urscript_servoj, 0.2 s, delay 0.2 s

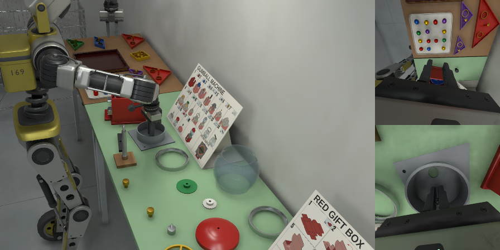R joints 81 28 -113 93 -101 63 -117, 424 -115 27, 0 0 -100, -11 99 0, 7. L joints 123 75 -110 110 -78 99 -71, 379 363 307, 0 0 -100, 97 -26 0, 26. Torso joints 468. Base. Camera -31 -1518 1024, 34 77 -54, 92 -38 5
servoj([1.4089, 0.4912, -1.9808, 1.6260, -1.7570, 1.1007, -2.0381]) # right
rq_move(238) # right
servoj([2.1551, 1.3144, -1.9242, 1.9150, -1.3620, 1.7209, -1.2387]) # left
rq_move(194) # left
set_torso([0.468])
set_base([0.000, 0.000, 0.0000])

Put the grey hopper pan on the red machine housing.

servoj([1.4940, 0.5179, -1.9378, 1.7117, -1.6991, 1.1828, -2.0114]) # right
rq_move(254) # right
